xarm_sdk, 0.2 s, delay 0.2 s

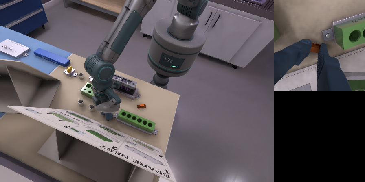R 669 -227 16, 13 17 -98, 60 77 21, 19. Base. Camera 950 -111 605, -61 -5 -79, -26 95 14
arm.set_servo_cartesian([668.5, -227.1, 15.8, 167.7, 0.1, 142.5])
arm.set_gripper_position(176)
base.move(0.0, 0.0, 0.0)

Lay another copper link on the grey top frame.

arm.set_servo_cartesian([667.8, -227.0, 25.1, 167.6, 0.0, 142.5])
arm.set_gripper_position(130)
base.move(0.2, 0.0, 0.0)
